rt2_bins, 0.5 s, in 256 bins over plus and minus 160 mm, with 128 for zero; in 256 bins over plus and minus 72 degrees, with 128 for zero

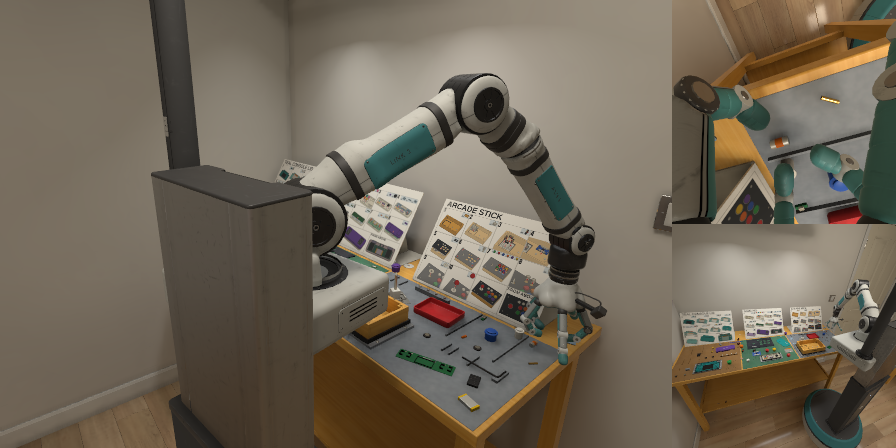R 576 -294 912, -2 0 -100, -16 99 0, 47, tips 0 -31 133, 111 -36 131, 18 25 132, -19 26 133, -113 -37 129. Base. Camera -384 -493 1465, 69 65 -31, 69 -72 1

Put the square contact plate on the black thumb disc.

0 194 121 103 129 127 125 179 128 128 128 128 128 128 128 128 128 128 128 128 128 128 128 128 128 128
